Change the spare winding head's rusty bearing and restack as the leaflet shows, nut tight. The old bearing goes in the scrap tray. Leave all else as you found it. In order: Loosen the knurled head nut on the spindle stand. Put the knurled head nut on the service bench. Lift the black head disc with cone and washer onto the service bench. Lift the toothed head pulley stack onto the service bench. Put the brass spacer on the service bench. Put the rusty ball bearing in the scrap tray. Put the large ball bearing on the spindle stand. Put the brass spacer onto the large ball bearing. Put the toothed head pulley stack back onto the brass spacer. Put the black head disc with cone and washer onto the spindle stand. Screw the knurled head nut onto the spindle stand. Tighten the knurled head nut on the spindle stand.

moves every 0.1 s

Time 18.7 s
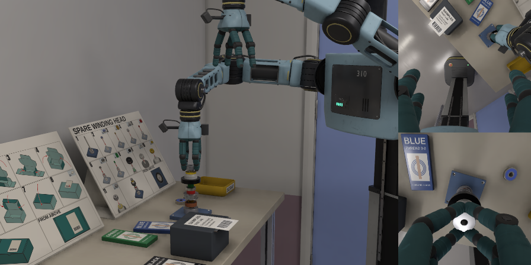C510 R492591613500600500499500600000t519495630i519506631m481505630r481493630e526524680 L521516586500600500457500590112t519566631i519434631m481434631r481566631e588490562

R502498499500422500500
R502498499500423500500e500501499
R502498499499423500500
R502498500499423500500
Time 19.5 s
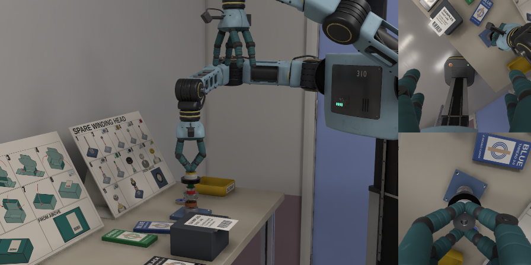C510 R492591612500600500401500483000t519495630i519506631m481505630r481493630e526525680 L521516586500600500457500590112t519566631i519434631m481434631r481566631e588490562

R502498500500423500500
R502498500500427500500
R502498500500446500500
hold
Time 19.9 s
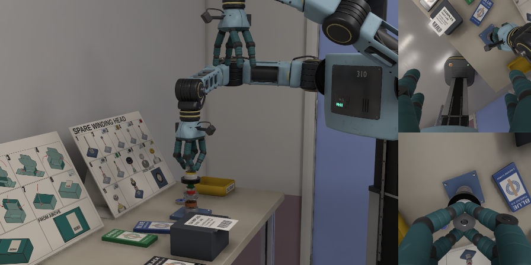C510 R492591612500600500438500422000t519495630i519506631m481505630r481493630e526526681 L521516586500600500457500590112t519566631i519434631m481434631r481566631e588490562

hold
hold
hold
hold
R502498500500502500500t500507497i500486493m500490495r500513494
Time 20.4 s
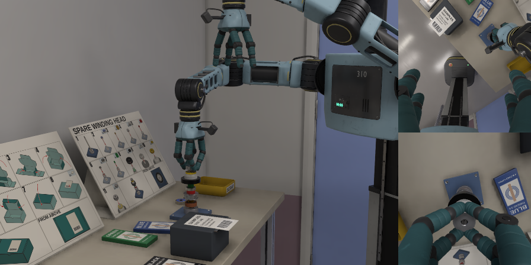C510 R492591612500600500443500418000t519495630i519506631m481505630r481493630e526526681 L521516586500600500457500590112t519566631i519434631m481434631r481566631e588490562

R502498500500509500500t500499498i500496496m500499498r500503497
R502498500500529500500t499490501i500508500m500509501r500493500
R502499500500551500500t499488501i500512500m500512501r500489501e499497496
R502498500501568500500t499488502i500514501m500513502r500487502
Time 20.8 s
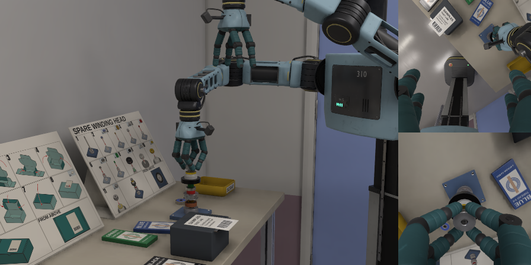C510 R492591612501600500424500435007t519487631i519511630m481511630r481489630e526526681 L521516586500600500457500590112t519566631i519434631m481434631r481566631e588490562

R502499500501575500500i500512501r500489501
R502499499500578501500t500498500i500505500m500504500r500495500
R502500499500579501500i500501500m500501500r500499500
R502500500500579501500i500498500m500499500r500502500
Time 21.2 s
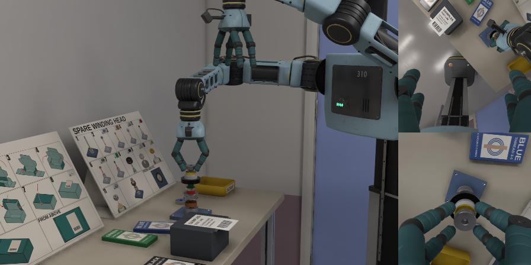C510 R492591612500600500401500515024t518481631i519521631m481520631r481480631e526525680 L521516586500600500457500590112t519566631i519434631m481434631r481566631e588490562

R502499500500579500500m500499500e500498499
R501499500500579500500
R501499499500579500500i500499500
R501499499500579500500
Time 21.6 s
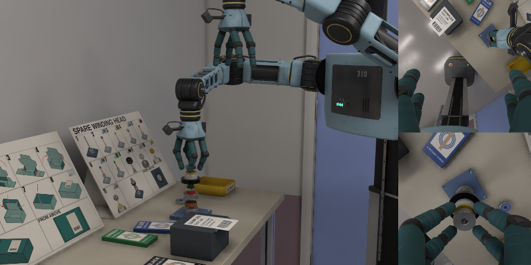C510 R492591613500600500449500586022t518481631i519519631m481519631r481481631e526525680 L521515586500600500457500590112t519566631i519434631m481434631r481566631e588490562

R502499499500579500500e500496498
R502499500500579500500
R502499500500579500500
R502499500501579500500
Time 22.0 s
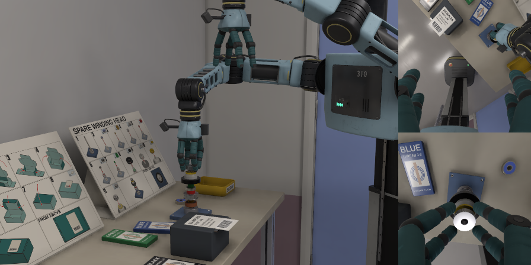C510 R492591612500600499523501597021t518481631i519519631m481519631r481482631e526523680 L521516586500600500457500590112t519566631i519434631m481434631r481566631e588490562

R501499499501579500500
R501499499501579500500e500497497
R501499499500579500500
R502499500500579500500
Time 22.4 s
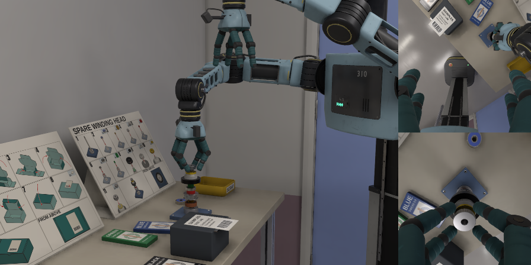C510 R492591612500600500594500534021t518481631i519519631m481519631r481482631e526523680 L521516586500600500457500590112t519566631i519434631m481434631r481566631e588490562

R502499500500579500500
R502499500500579500500e500497498
R502499500500579500500
R502499499500579500500
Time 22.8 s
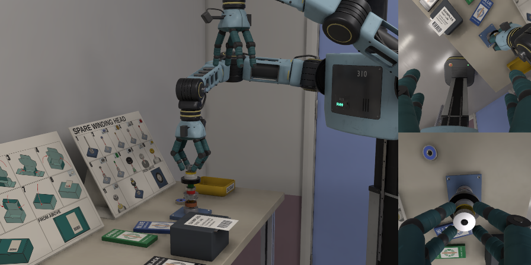C510 R492591613500600500586500448021t518481631i519519631m481519631r481482631e526522680 L521516586500600500457500590112t519566631i519434631m481434631r481566631e588490562

R501499500501579500500
R501499500500579500500e500496497
R501499500500575500500
R501499500500555500500
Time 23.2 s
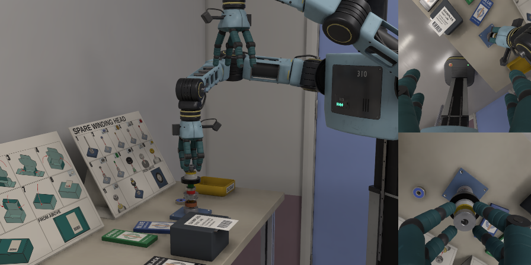C510 R492591613500600500515500401021t518481631i519519631m481519631r481482631e526521680 L521516586500600500457500590112t519566631i519434631m481434631r481566631e588490562

hold
hold
R502499499
hold
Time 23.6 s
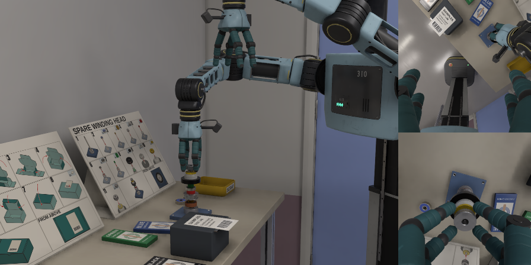C510 R492591613500600500488500401021t518481631i519519631m481519631r481482631e526520679 L521516586500600500457500590112t519566631i519434631m481434631r481566631e588490562

hold
hold
R502499500500498500500t500505500i500495500m500495500r500505500
R501499500500496500500
R501499500500490500500t500505500i500495500m500495500r500505500
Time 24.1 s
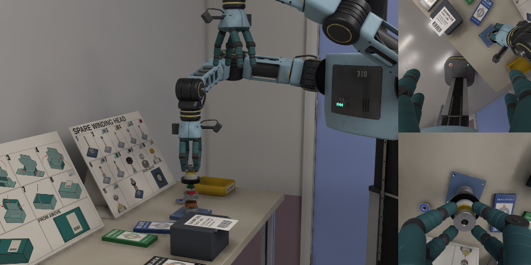C510 R492591612500600500490500400015t518485631i519516631m481516631r481484631e526520679 L521516586500600500457500590112t519566631i519434631m481434631r481566631e588490562

R501500500500481500500t500505500i500495500m500495500r500505500
R502500500500462500500t500505500i500495500m500495500r500505500
R502499500500444500500t500505500i500495500m500495500r500505500
R502499499500431500500t500505500i500495500m500495500r500505500e500501499
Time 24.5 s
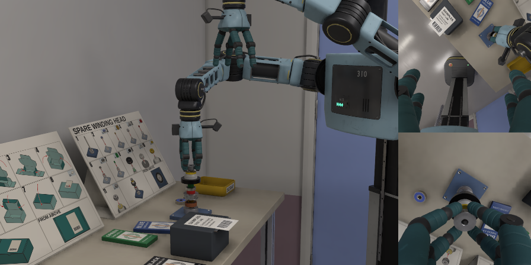C510 R492591613500600500525500403005t518490631i519511631m481511631r481489631e526521680 L521516586500600500457500590112t519566631i519434631m481434631r481566631e588490562

R502499499500426500500t500505500i500494500m500494500r500501500
R502499499500424500500t500505500i500499500m500494500
R502499500500423500500t500504498i500494497m500493497r500507497
R502500500500422501500t500508496i500488494m500488494r500514494
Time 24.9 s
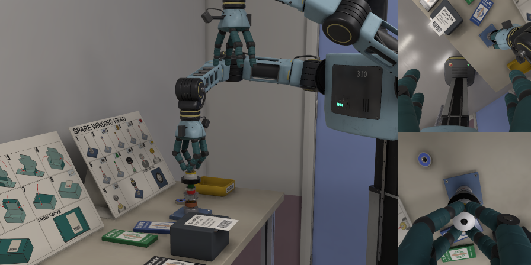C510 R492591612500600500589500454001t519492632i519509632m481508632r481489632e526522680 L521515586500600500457500590112t519566631i519434631m481434631r481566631e588490562

R501500500500422501500t499511494i500483491m500484491r500519491
R501499500500422500500e500500499
R502498500500423500500
R502498500500423500500
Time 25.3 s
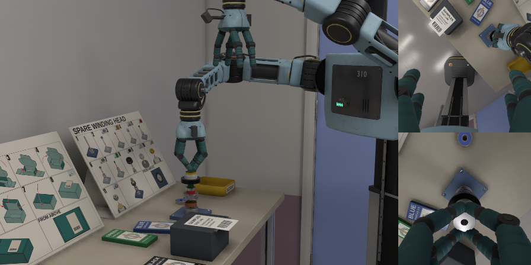C510 R492591612500600500593500538000t519495630i519507631m481506630r481493631e526522680 L521516586500600500457500590112t519566631i519434631m481434631r481566631e588490562

R502498500500423500500
R502498500500423500500m500487493
R502498500500422500500
R502498500499422500500
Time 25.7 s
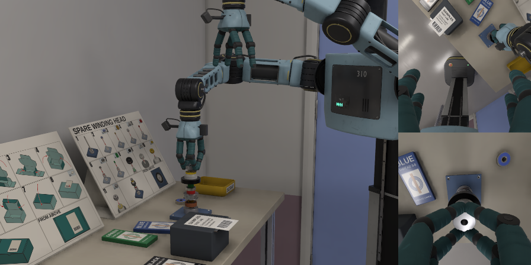C510 R492591613500600500532500595000t519495630i519507631m481506630r481493631e526524680 L521516586500600500457500590112t519566631i519434631m481434631r481566631e588490562

R502498500499422500500
R502498499499423500500e500500499
R502498499500423501500
R502498499500423501500
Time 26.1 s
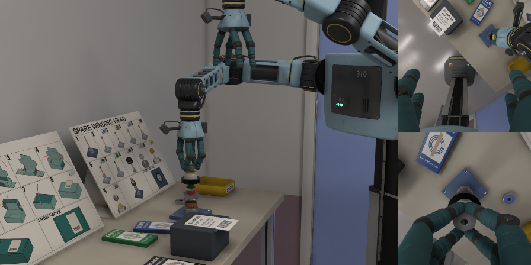C510 R492591613500600500448500586000t519495630i519507631m481506630r481493631e526524680 L521516586500600500457500590112t519566631i519434631m481434631r481566631e588490562

R502498499500422500500
R502498499500422500500
R502498500500422500500
R502498500500423500500e499501497
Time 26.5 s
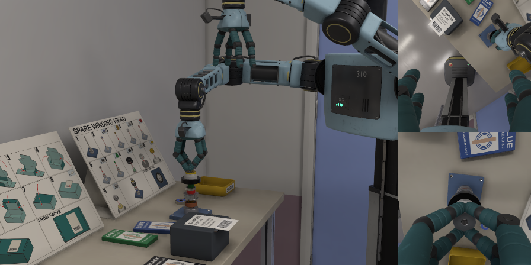C510 R492591613500600500401500516000t519495630i519507631m481506630r481493631e526525681 L521516586500600500457500590112t519566631i519434631m481434631r481566631e588490562

R502498500500423500500
R502498500500423500500
R502498500500427500500
R502498500500446500500
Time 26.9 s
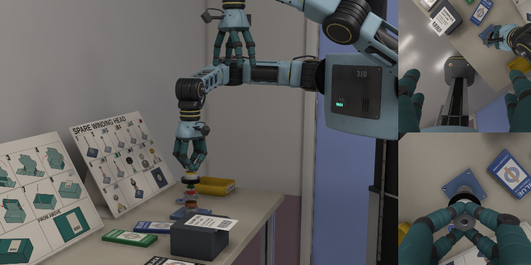C510 R492591613500600500423500436000t519495630i519507631m481506630r481493631e526526681 L521516586500600500457500590112t519566631i519434631m481434631r481566631e588490562

hold
hold
hold
hold
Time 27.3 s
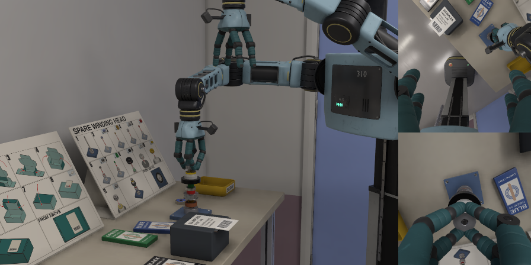C510 R492591612500600500442500418000t519495630i519507631m481506630r481493631e526526681 L521516586500600500457500590112t519566631i519434631m481434631r481566631e588490562

hold
R502498500500503500500t499506497i500487494m500489494r500512494
R502498500500509500500t499498498i500497497m500498497r500503497
R502498500500529500500t499490500i500507500m500509500r500492500
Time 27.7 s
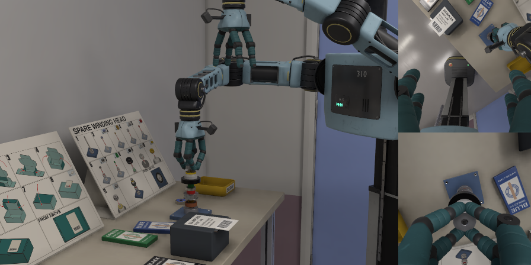C510 R492591613500600500438500422000t519493630i519507630m481507630r481493630e526526681 L521516586500600500457500590112t519566631i519434631m481434631r481566631e588490562

R502498500500551500500t500487501i500511501m500512501r500488501e500495498
R502498500500567500500t500488501i500513501m500513501r500487501
R502499500500575500500t500493501i500511501r500489501
R501500499500578500500t500498500i500505500m500503500r500496500
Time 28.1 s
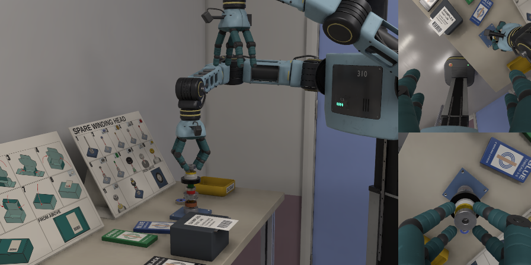C510 R492590613500600500402500482023t519480631i519520631m481520631r481480631e526525681 L521515586500600500457500590112t519566631i519434631m481434631r481566631e588490562

R501500499500579500500i500501500r500499500
R501500499500579500500t500501500i500498500r500502500
R502499500500579500500
R502499500501579500500e500497498
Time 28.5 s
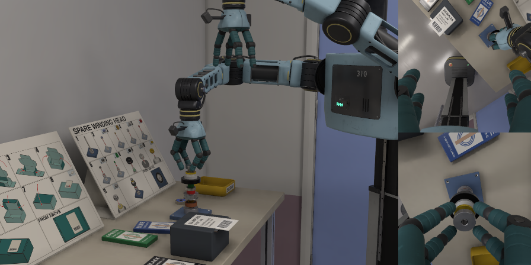C510 R492591613500600499424501565021t519481631i519519631m481519631r481481631e526525681 L521516586500600500457500590112t519566631i519434631m481434631r481566631e588490562

R502499500501579500500
R502499499500579500500
R502499499500579501500
R502499499500579501500
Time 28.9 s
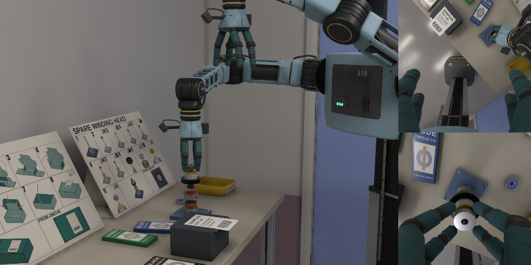C510 R492591612500600499502501600021t519481631i519518631m481519631r481481631e526524681 L521516586500600500457500590112t519566631i519434631m481434631r481566631e588490562

R502499500500579500500e500496498
R502499500500579500500
R502499500500579500500
R501499499500578500500
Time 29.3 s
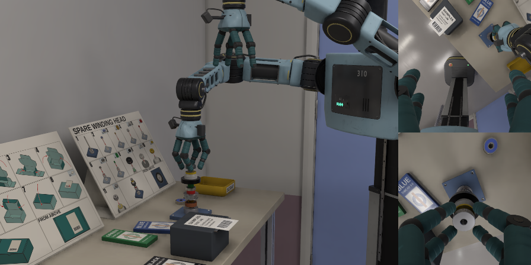C510 R492591613500600500578501562021t519481631i519518631m481519631r481481631e526523681 L521516586500600500457500590112t519566631i519434631m481434631r481566631e588490562

R501499499500578500500
R501499499500579500500e500497497
R501499500500579500500
R502499500500579500500
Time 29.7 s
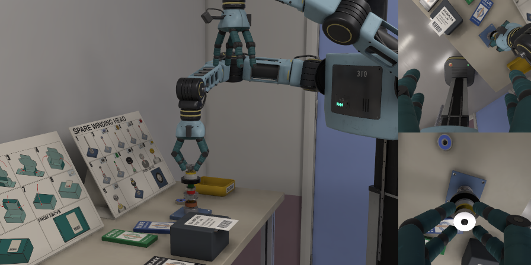C510 R492591612499600500598501479021t519481631i519518631m481519631r481481631e526522680 L521516586500600500457500590112t519566631i519434631m481434631r481566631e588490562

R502499500500579499500
R502499500500579499500e500496497
R501499500500579500500
R501499500500579500500
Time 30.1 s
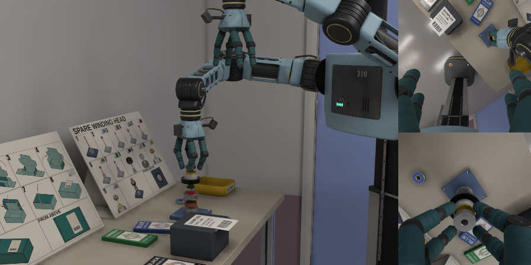C510 R492591613500600500546500411021t519481631i519518631m481519631r481481631e526521680 L521516586500600500457500590112t519566631i519434631m481434631r481566631e588490562

R501499499500575500500
R502499499500554500500
R502499500500531500500
hold
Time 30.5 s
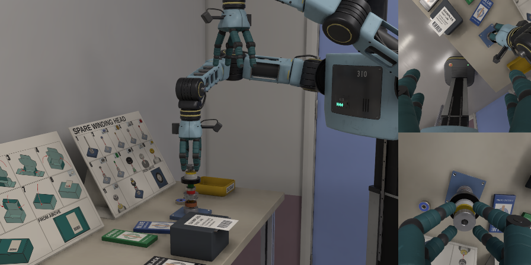C510 R492590612500600500490500400021t519481631i519518631m481519631r481481631e526520679 L521516586500600500457500590112t519566631i519434631m481434631r481566631e588490562

hold
hold
hold
hold
R501499499500498500500t500504500i500495500m500496500r500505500
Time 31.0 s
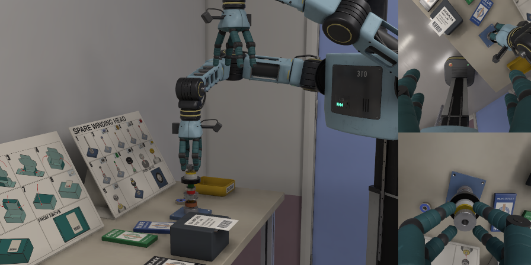C510 R492590613500600500488500401021t519481631i519518631m481519631r481482631e526520680 L521516586500600500457500590112t519566631i519434631m481434631r481566631e588490562

R501499499500495500500
R501500499500489500500t500505500i500495500m500496500r500505500
R502500500500480500500t500505500i500495500m500496500r500505500
R502499500500462500500t500505500i500495500m500496500r500505500
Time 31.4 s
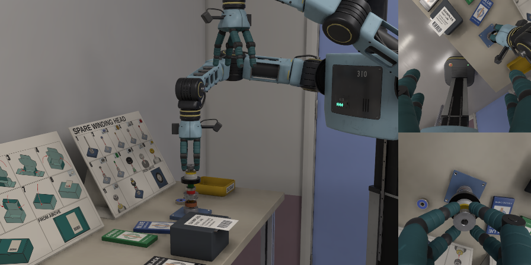C510 R492591612500600500503500400009t519487631i519512631m481514631r481487631e526521679 L521516586500600500457500590112t519566631i519434631m481434631r481566631e588490562

R502499500500444500500t500505500i500495500m500496500r500505500e500499499
R502499500500432500500t500505500i500495500m500496500r500505500
R502499499500426500500t500505500i500495500m500501500r500501500
R502499499500424500500t500505500i500500499r500500499
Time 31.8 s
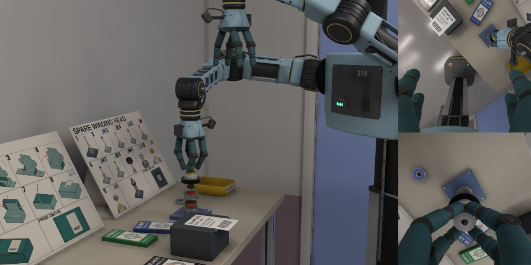C510 R492590613500600500570500428001t519492631i519509632m481512631r481489632e526521680 L521516586500600500457500590112t519566631i519434631m481434631r481566631e588490562

R501499499500423501500t500502498i500495497m500495498r500507497
R501499499500423501500t500505497i500489495m500489496r500514495
R501499499500422501500t499508495i500483492m500482493r500521491
R502499499500422500500
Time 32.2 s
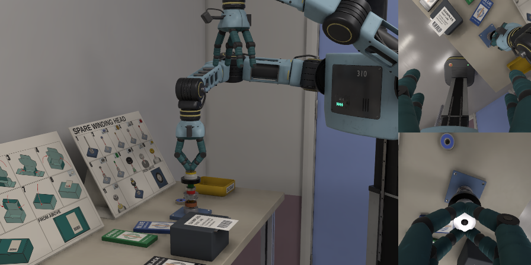C510 R492591613500600500600500506000t519495629i519506630m481507629r481493630e526522680 L521516586500600500457500590112t519566631i519434631m481434631r481566631e588490562

R502499500500422500500e500500499
R502498500500423500500
R502498499500423501500
R502498499500423500500
